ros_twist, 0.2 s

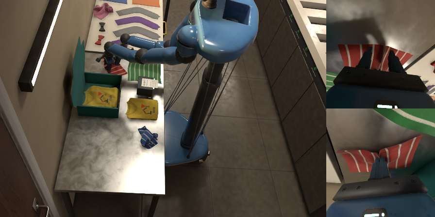R 575 -126 34, 21 20 -96, -68 73 0, 2. L 629 -76 30, 13 -14 -98, 67 -72 19, 46. Base. Camera 53 1448 1653, 4 -62 -79, -96 -23 13

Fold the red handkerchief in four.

right_twist: {linear: {x: 0.000, y: 0.000, z: 0.000}, angular: {x: 0.00, y: 0.00, z: 0.00}}
right_gripper: {position: 0.002}
left_twist: {linear: {x: 0.000, y: 0.000, z: -0.028}, angular: {x: 0.00, y: 0.00, z: 0.00}}
left_gripper: {position: 0.046}
cmd_vel: {linear: {x: 0.000, y: 0.000}, angular: {z: 0.00}}
